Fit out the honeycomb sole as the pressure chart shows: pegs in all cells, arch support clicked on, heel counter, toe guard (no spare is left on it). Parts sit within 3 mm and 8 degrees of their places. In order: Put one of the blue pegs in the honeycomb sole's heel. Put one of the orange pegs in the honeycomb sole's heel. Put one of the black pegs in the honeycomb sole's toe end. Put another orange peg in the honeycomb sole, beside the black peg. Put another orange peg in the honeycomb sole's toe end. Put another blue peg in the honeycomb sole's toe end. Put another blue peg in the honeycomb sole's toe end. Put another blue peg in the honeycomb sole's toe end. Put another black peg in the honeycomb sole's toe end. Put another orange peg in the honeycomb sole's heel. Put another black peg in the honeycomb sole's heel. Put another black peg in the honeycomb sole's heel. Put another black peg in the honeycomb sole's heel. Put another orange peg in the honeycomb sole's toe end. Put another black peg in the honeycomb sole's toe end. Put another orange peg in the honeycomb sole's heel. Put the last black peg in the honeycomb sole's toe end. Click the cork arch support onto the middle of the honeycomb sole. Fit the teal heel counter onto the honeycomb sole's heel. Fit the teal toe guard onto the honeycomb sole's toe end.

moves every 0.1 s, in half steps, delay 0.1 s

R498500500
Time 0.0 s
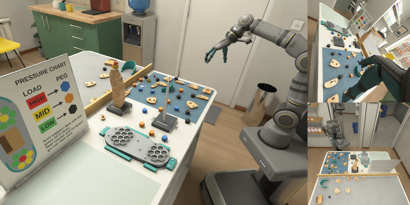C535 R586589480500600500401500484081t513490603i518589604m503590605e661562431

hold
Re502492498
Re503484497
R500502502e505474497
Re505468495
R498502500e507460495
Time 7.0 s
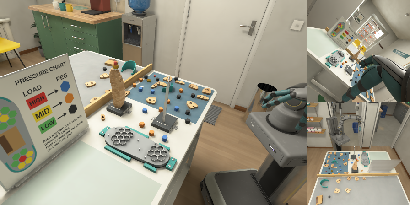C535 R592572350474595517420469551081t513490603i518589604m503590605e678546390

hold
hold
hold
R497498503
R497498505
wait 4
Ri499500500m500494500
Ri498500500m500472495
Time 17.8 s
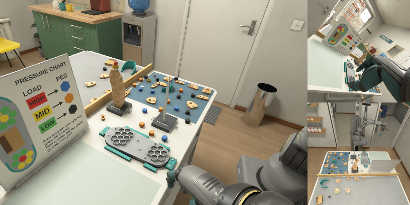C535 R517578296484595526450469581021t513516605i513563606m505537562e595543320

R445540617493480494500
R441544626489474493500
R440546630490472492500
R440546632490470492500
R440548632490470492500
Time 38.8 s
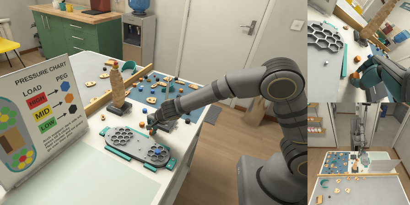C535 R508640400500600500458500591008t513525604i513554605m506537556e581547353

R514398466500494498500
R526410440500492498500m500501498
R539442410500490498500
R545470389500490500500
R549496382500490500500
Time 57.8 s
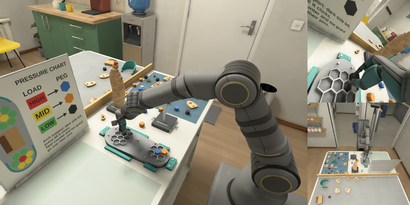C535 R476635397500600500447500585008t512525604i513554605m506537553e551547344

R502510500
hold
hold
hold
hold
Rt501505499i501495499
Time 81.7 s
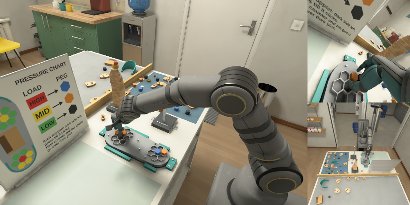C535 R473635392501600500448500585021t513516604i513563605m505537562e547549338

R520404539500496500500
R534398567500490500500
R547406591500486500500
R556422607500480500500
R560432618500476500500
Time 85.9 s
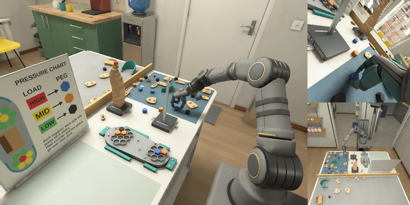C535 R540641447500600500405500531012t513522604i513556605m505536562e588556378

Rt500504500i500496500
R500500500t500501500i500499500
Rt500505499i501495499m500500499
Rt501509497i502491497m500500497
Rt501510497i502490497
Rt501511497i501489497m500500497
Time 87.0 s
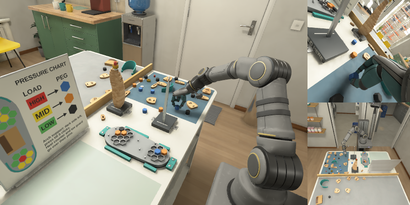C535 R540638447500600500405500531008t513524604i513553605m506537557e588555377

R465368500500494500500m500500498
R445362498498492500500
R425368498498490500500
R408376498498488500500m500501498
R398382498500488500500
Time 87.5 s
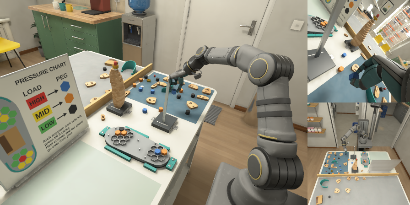C535 R531613447500600500404500527008t513524604i513553605m506537554e584550371

R392386496500488502500
R388392489500488502500
R386404479500488500500
R388436452500488500500
R394474423500488500500
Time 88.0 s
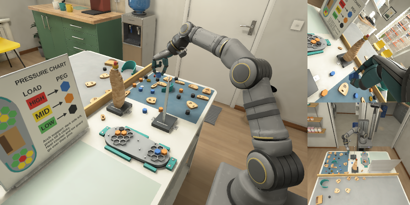C535 R510592445500600500402500519009t513524604i513553605m506538553e574554375

R410516400500486502500
R425546385502486502500
R437564377502486500500
R444572375500488500500
R446576373500488500500
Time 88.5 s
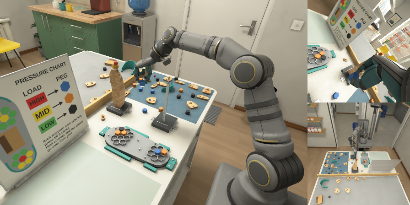C535 R493597426500600500401500510009t513524604i513553605m506538553e570549367

R446578375500488500500
R446578375500486500500
R446578375500486500500
R449582382500488500500
R455586391500490500500
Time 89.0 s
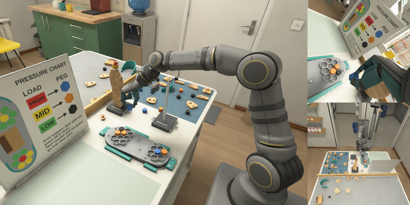C535 R482612401500600500400500502009t513524604i513553605m506538553e569544359

R464588414
R473584437
R484570462
R492554480500498500500
R496532491
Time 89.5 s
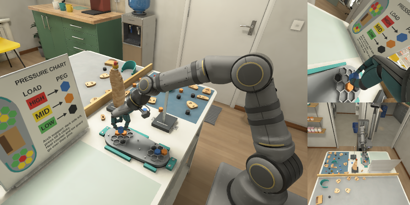C535 R476628387500600500400500498009t513524604i513553605m506538553e565546358

R498518498
hold
hold
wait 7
R500504502
R500510502500498502500
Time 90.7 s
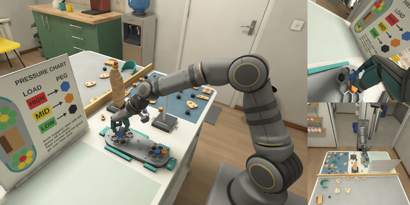C535 R476631386500600500400500497009t513524604i513553605m506538553e564547360

R500514502
R500516502
R500514500
R500510500
R500508502
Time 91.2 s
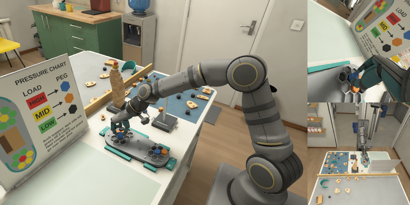C535 R476634387499600500400499497009t513524604i513553605m506538553e563548361

R500508502
R500508502
R500510502
hold
hold
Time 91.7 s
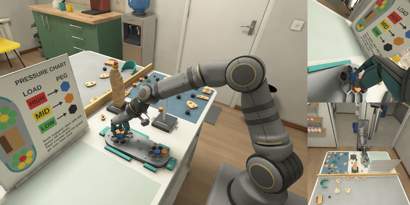C535 R476635387499600500400499496009t513524604i513553605m506538553e563549362

hold
hold
Rt500508498i501492498
Rt500503499i500497499
Rt500499500i500501500
Rt500499500i500501500
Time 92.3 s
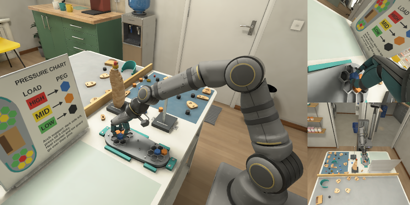C535 R476636387499600500400499497010t513523604i513553605m506538553e563549362

Rt500498500i500502500
Rt500498500i500502500
Rt500494500i500507500m500500501
Ri500507500m500499505
Rt500496500m500500505
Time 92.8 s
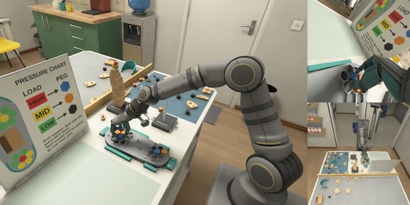C535 R476636387499600500400499497017t513519604i513558605m506538553e563549362

Rm500500505
Rm500500505
hold
hold
hold
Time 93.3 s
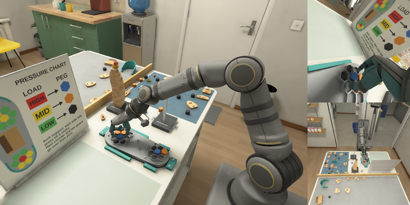C535 R476636387499600500400499497021t513516604i513562605m506537562e563549362

R500496500m500500501
R502480500
R503458505
R507424514500506500500
R511394525500512500500
R519378541498520500500
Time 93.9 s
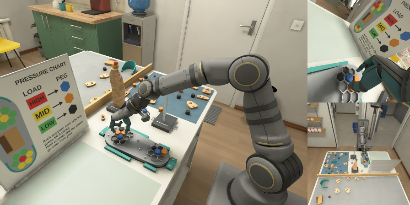C535 R476629388499600500400499498021t513516604i513562605m506537562e564547360

R526372557498526500500
R535376571500532500500
R539380581500534498500
R540386585500534498500
R540392585500532498500
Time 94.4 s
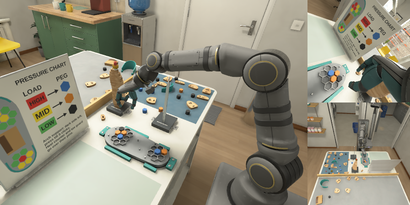C535 R482605399499600500401499516021t513516604i513562605m506537562e569541353

R536406576500526500500
R531420564500520500500
R524438548
R517456535
R510474521
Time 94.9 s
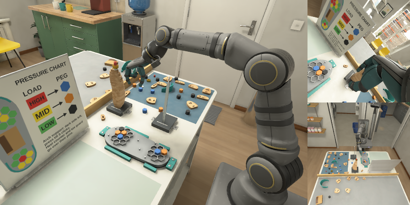C535 R488588412500600500405500531021t513516604i513562605m506537562e571541353

R506488512500502500500
hold
hold
hold
hold
B500497500
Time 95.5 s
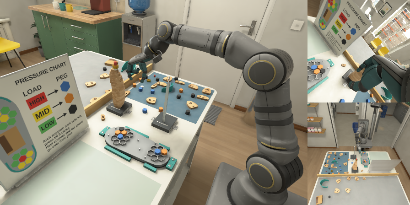C535 R489586414500600500405500532021t513516604i513562605m506537562e571541354

B500487500
B500473500
R503500507 B500460499
B501450499
B501442499
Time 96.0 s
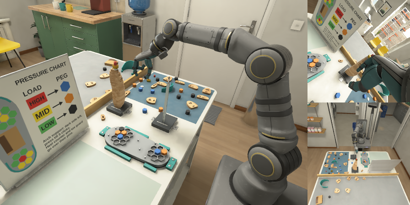C535 R495586426500600500405500532021t513516604i513562605m506537562e576541363

B500438499
B500438499
B500442499
B500449499
B500459500
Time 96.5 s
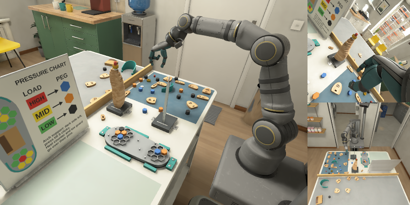C535 R511586454500600500405500532021t513516604i513562605m506537562e591541391

B501471500
B501485500
hold
hold
hold
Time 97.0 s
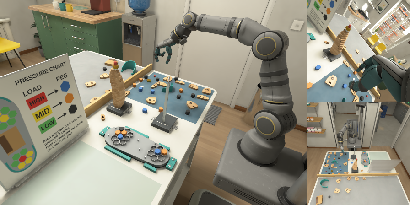C535 R516586463500600500405500532021t513516604i513562605m506537562e597541402

hold
hold
hold
R496514509
R493532521500504500500
R487560540500510500500
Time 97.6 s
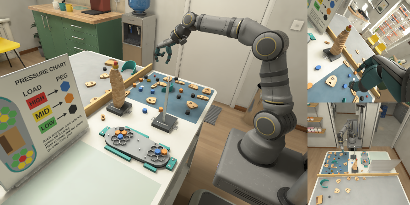C535 R515586463500600500405500532021t513516604i513562605m506537562e597542402

R481584555500518500500
R477602567500524500500
R476612572500528500500
R476616572500530500500
R476620569502532500500
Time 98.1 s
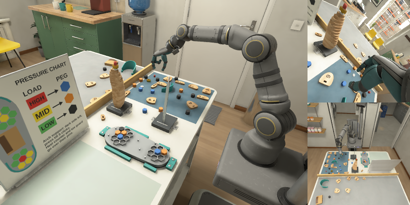C535 R512602473500600499410500543021t513516604i513562605m506537562e591547409

R481620559502530500500
R483618547502528500500
R488606534502522500500
R493590523502516500500
R497570512
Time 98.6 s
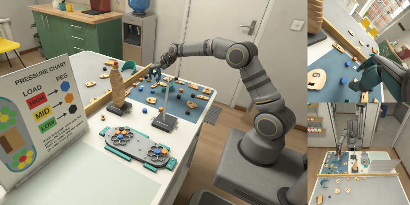C535 R508625484500600499419500559021t513516604i513562605m506537562e583557416

R499550506
R500530502
hold
hold
hold
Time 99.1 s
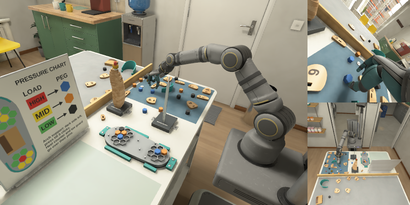C535 R508634486500600500422500562021t513516604i513562605m506537562e580560418

hold
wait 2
R498512500498516500500
R498526498498530500500
R497534495500528498500
R498534498t500503500i500497500
